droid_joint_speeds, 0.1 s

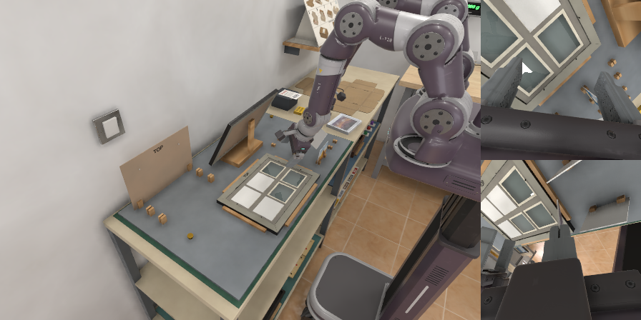R joints -3 26 45 89 63 31 -31, 424 -70 171, 4 46 -89, -41 -80 -44, 1. L joints -4 26 46 103 -22 -22 -110, 440 128 144, 41 -17 -90, 59 -69 41, 92. Torso joints 912. Base. Camera 121 913 758, 44 -65 -62, -83 -56 0

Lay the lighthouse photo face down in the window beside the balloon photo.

[-0.38, 0.06, 0.12, -0.36, -0.08, 0.18, -0.82, 1.00, 0.35, 0.16, 0.03, 0.14, -1.64, -1.03, -0.17, 0.02, 0.000, 0.000, 0.000, 0.00]
